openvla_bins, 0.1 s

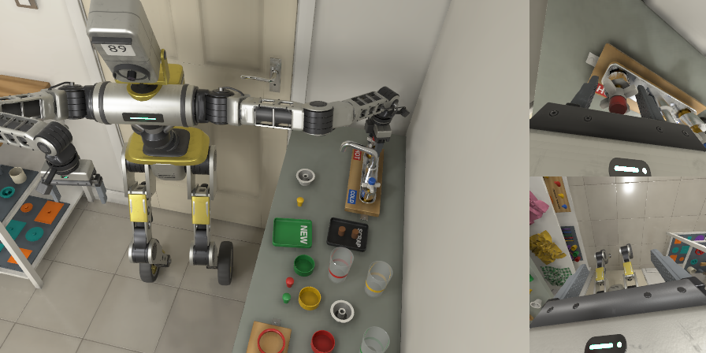R -474 53 1184, -2 66 75, -100 -4 1, 110. L 377 -105 1593, -1 66 75, 9 75 -66, 66. Camera 1190, 2 -66 -75

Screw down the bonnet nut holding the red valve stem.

128 128 128 128 128 128 255 128 128 128 128 127 127 61
